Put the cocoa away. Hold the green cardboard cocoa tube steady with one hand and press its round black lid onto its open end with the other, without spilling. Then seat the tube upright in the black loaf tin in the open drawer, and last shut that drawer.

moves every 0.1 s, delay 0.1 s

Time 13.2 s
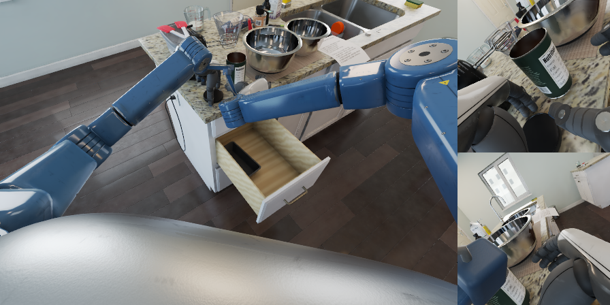C553 R514635438469542585594500534111t521500677i530633678m506633678r482634673l461631653e593560337 L481652443500600501490501400099t521494677i534374678m509374678r486443594l470445584e401616334

Lt501497500i500501500m500501500
Lt501492500i500502500m500501500r500500497l500499498
Lt501491500i500502500m500501500r500500496l501500496
Lt501490500m500503500r500500496l501499496
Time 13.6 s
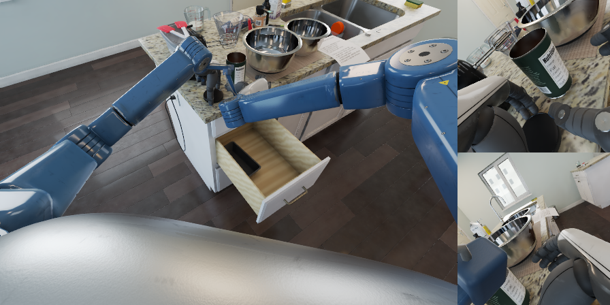C553 R514635438469542585594500534111t521500677i530633678m506633678r482634673l461631653e593560337 L481652443500600501490501400089t521490676i534380678m509380678r486443594l470445584e401616334

Li500504500m500504500r500500496l501499496
Lt501491500r500500496l501499496
Li500505500r500499496
Lr500499496l500499497
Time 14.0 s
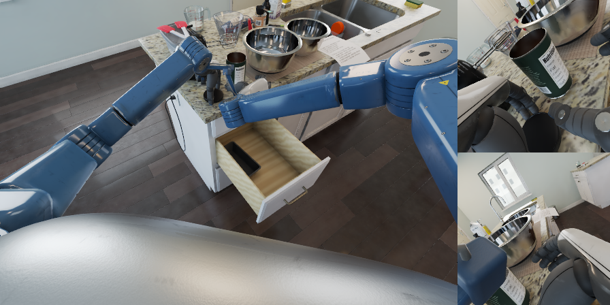C553 R514635438469542585594500534111t521500677i530633678m506633678r482634673l461631653e593560337 L481652443500600501490501400085t521488676i534381678m509382678r486443588l470443579e401616334

Lr500499496l500499497
hold
Rt500502500i500498500m500496500r500497500l500495502 L500498498i499504500r500499496l500499497
Rt500506500i500495500m500493500r500493500l500492502 L501493498
